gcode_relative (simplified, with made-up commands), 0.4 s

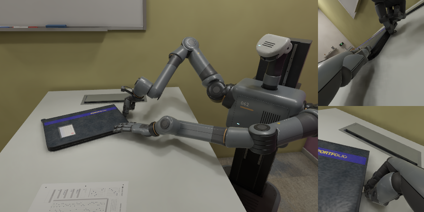R 367 -604 767, 37 -10 -92, -58 -80 -14, 0, tips 16 38 123, 24 49 125, 6 45 63, -13 42 57. L 466 -446 723, 13 -38 -92, -28 88 -40, 30, tips 58 -103 74, 33 -144 95, 6 -154 100, -22 -144 97. Camera 1057 141 1349, -71 -53 -47, -61 79 2

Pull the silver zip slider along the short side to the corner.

T1 G91 G1 X20.3 Y50.3 Z-0.1 A0.3 B-0.1 C-0.1 S0.0
T2 G91 G1 X0.0 Y0.0 Z0.0 A0.0 B0.0 C0.0 S25.1
T2 M100 (index) -0.6 0.9 1.0
T2 M100 (middle) 0.0 0.4 1.1
